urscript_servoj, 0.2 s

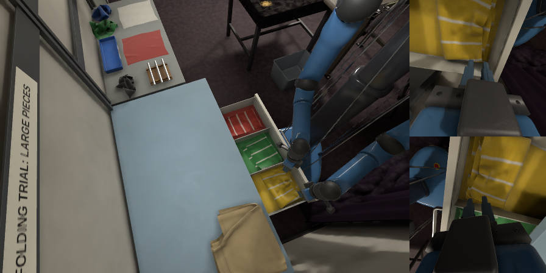R joints -33 -3 91 6 -79 -61, 372 1 794, 7 16 -98, 99 6 8, 20. L joints -10 0 87 6 -89 -104, 421 135 796, -4 -9 -99, -91 40 0, 21. Torso joints 767. Base. Camera 848 -85 1826, -26 -32 -91, -72 69 -4
servoj([-0.5812, -0.0603, 1.5825, 0.0963, -1.3769, -1.0688]) # right
rq_move(200) # right
servoj([-0.1704, 0.0082, 1.5230, 0.0981, -1.5594, -1.8182]) # left
rq_move(199) # left
set_torso([0.767])
set_base([0.000, 0.000, 0.0000])

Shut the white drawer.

servoj([-0.5792, -0.0643, 1.5922, 0.0962, -1.3827, -1.0703]) # right
servoj([-0.1745, -0.0057, 1.5413, 0.0942, -1.5557, -1.8143]) # left
rq_move(207) # left
set_base([0.000, 0.000, 0.0002])
